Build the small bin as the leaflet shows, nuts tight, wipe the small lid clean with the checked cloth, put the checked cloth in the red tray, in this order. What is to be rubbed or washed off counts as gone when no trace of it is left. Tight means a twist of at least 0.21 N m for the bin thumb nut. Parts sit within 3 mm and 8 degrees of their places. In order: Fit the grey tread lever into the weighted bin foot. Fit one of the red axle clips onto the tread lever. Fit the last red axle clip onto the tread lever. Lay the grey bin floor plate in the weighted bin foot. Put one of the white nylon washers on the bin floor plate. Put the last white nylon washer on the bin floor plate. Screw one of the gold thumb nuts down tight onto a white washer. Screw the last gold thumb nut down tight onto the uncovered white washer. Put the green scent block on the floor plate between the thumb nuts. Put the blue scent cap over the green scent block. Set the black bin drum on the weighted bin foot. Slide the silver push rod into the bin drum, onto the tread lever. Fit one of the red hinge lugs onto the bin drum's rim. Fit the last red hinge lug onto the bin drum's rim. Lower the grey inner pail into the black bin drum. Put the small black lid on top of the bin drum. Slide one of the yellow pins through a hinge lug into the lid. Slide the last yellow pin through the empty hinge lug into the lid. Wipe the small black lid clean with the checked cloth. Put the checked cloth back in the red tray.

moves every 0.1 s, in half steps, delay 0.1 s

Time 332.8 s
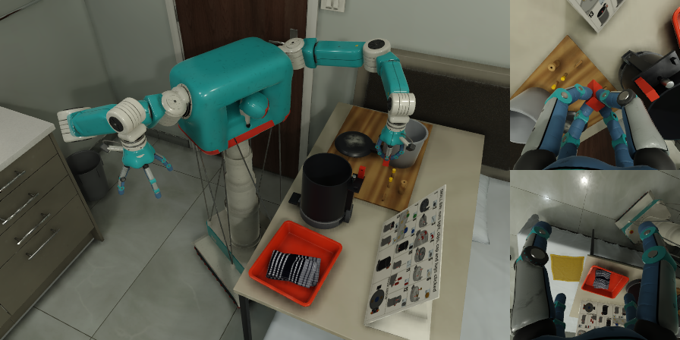C544 R419700445500600501581500558126t500427623i572500623m500572623r428500623e367679483 L606740506500600500461500408006t500510623i514500623m500491623r487500623e603686578

L418450444
L418474442500502500500
L420508445500504500500
L438540458
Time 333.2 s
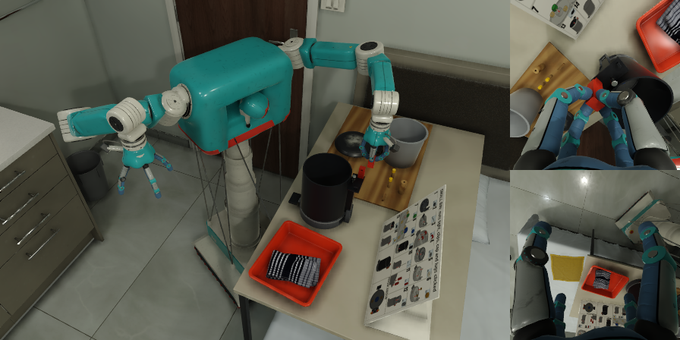C544 R419700445500600501581500558126t500427623i572500623m500572623r428500623e367679483 L588731493500600500459500409006t500510623i514500623m500491623r487500623e593681565

L468566479498502500500i470501479r531501477
L489560493498502500500i470501479r531501477
L498528500i470501479r531501477
Li470501479r531501477
